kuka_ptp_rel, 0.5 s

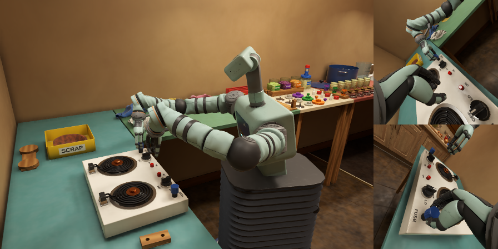R joints 82 41 -41 79 120 -96 -1, 589 -59 99, -1 -1 -100, 17 99 -1, 20, tips 12 23 104, 20 56 105, 5 55 104. L joints 101 79 -68 102 140 -75 -2, 528 181 182, 0 0 -100, -38 93 0, 22, tips 13 -22 104, 17 -57 106, 3 -57 106. Torso joints 165. Base. Camera 524 1108 663, -12 -92 -37, -99 12 1

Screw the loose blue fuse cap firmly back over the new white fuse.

R: PTP_REL {A1 5.35, A2 4.92, A3 -13.03, A4 19.40, A5 -30.60, A6 -3.13, A7 78.35}
R: GRIP(5.5)
R: SET_thumb({thumb_x -0.1, thumb_y 2.1, thumb_z -1.0})
R: SET_middle({middle_x 0.2, middle_y -0.9, middle_z -0.9})
L: PTP_REL {A1 0.05, A2 -0.01, A3 0.02, A4 -0.08, A5 0.07, A6 -0.08, A7 -0.01}
L: GRIP(22.5)
